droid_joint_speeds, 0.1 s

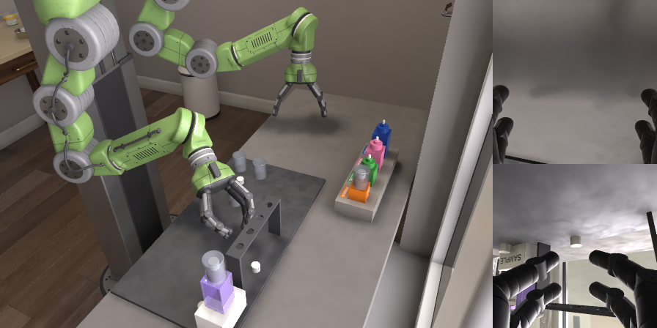R joints -12 -33 14 133 110 92 111, 417 -293 827, 63 -53 -56, 65 76 1, 29, tips 18 -23 147, 18 22 147, -18 22 147, -18 -23 147. L joints 13 -36 88 63 127 152 -62, 427 233 818, 3 -17 -99, 99 17 0, 126, tips 18 74 147, 18 -74 147, -18 -74 147, -18 74 147. Torso joints 598. Base. Camera 687 -863 1453, -31 74 -59, 94 34 -6

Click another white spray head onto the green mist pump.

[0.31, 0.16, -0.06, -0.19, 0.29, -0.33, -0.03, 0.77, 0.000, 0.000, 0.000, 0.000, 0.000, 0.000, 0.000, 0.000, 0.000, 0.000, 0.000, 0.000, 0.00, -0.01, 0.00, 0.01, 0.00, 0.00, 0.00, 0.00, 0.000, 0.000, 0.000, 0.000, 0.000, 0.000, 0.000, 0.000, 0.000, 0.000, 0.000, 0.000, 0.000, 0.000, 0.000, 0.00]
